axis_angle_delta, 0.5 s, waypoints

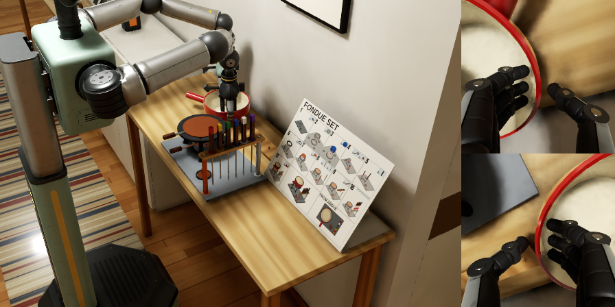R 591 18 65, 0 0 -100, 40 92 0, 24, tips 0 -22 145, 23 20 146, 0 20 147, -23 19 146. L 664 184 63, -1 1 -100, 39 92 0, 24, tips 0 21 144, 23 -20 146, 0 -20 146, -23 -20 146. Base. Camera -234 -1506 1135, 39 71 -59, 88 -48 -1

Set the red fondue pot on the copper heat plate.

right position: -0.1 -0.1 0.1; rotation: 0.61 -0.79 0.06 0.1; gripper: 1.5; thumb: 0.0 0.5 0.0; index: 0.0 -0.5 0.0; middle: 0.0 -0.5 0.0; ring: 0.0 -0.4 0.0
left position: -0.1 0.0 0.1; rotation: -0.03 -0.96 0.27 0.1; gripper: 1.6; thumb: 0.0 -0.4 0.0; index: 0.0 0.4 0.0; middle: 0.0 0.4 0.0; ring: 0.0 0.4 0.0
base: 0.0 0.0 0.0
